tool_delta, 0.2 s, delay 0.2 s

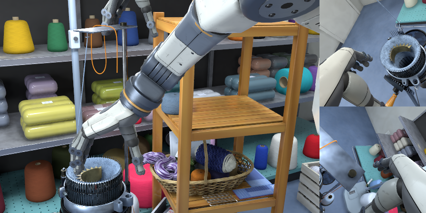R -67 94 825, 0 100 0, -95 0 31, 96, tips 15 -12 123, 21 106 124, 4 106 125, -13 107 122, -28 104 102. L -90 311 593, -1 100 0, 97 1 -23, 96, tips 15 13 123, 21 -105 124, 5 -99 126, -14 -96 123, -27 -85 109. Camera 1188, 0 32 95, 100 -1 0

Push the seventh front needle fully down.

R500500500 L458543452500500500500t500500501i500499500m499492499r501489498l499481493
